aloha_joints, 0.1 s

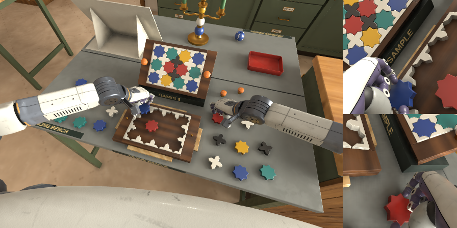R joints 55 47 -86 102 42 -40 32, 523 -135 3, 0 0 -100, 79 61 0, 31, tips 16 15 107, 16 79 108, 6 43 74, -10 41 65, -22 39 59. L joints 45 56 -70 110 44 -47 28, 505 188 36, 0 0 -100, -84 53 0, 26, tips 16 -19 107, 17 -75 108, 6 -46 62, -10 -43 56, -22 -42 51. Torso joints 753. Head 8 57. Camera 119 10 631, 53 8 -84, 15 -99 0
[0.780, 0.973, -1.227, 1.925, 0.769, -0.818, 0.487, 0.27, 0.016, -0.019, 0.107, 0.017, -0.075, 0.108, 0.006, -0.046, 0.062, -0.010, -0.043, 0.056, -0.022, -0.042, 0.051, 0.966, 0.825, -1.509, 1.783, 0.741, -0.700, 0.556, 0.32, 0.016, 0.015, 0.107, 0.016, 0.079, 0.108, 0.006, 0.043, 0.074, -0.010, 0.041, 0.065, -0.022, 0.039, 0.059, 0.753, 0.148, 1.000]

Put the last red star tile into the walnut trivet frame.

[0.780, 0.974, -1.227, 1.925, 0.770, -0.816, 0.485, 0.11, 0.016, -0.034, 0.103, 0.019, -0.060, 0.103, 0.006, -0.045, 0.063, -0.011, -0.043, 0.056, -0.022, -0.042, 0.051, 0.966, 0.825, -1.509, 1.783, 0.741, -0.700, 0.556, 0.33, 0.016, 0.015, 0.108, 0.016, 0.079, 0.108, 0.006, 0.044, 0.074, -0.010, 0.041, 0.065, -0.021, 0.039, 0.059, 0.753, 0.148, 1.000]
